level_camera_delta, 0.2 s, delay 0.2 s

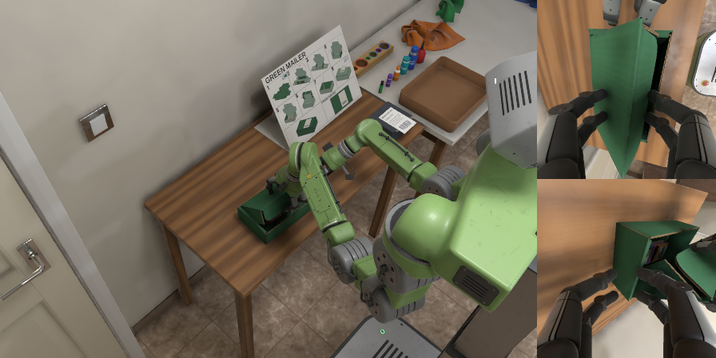R 135 1331 1038, -71 68 -19, -43 -64 -64, 26, tips 18 -21 147, 18 22 147, -18 22 146, -18 -20 147. L 51 1286 934, -19 97 18, 68 26 -68, 55, tips 18 36 146, 18 -35 147, -18 -35 147, -18 35 146. Base. Camera 2182, 0 79 61, 100 0 0

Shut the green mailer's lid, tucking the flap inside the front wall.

R500503498500500499499i500499500m500501500r500500500 L504518494507505506487t500497500i500500500m500501500r500499500 B500500500
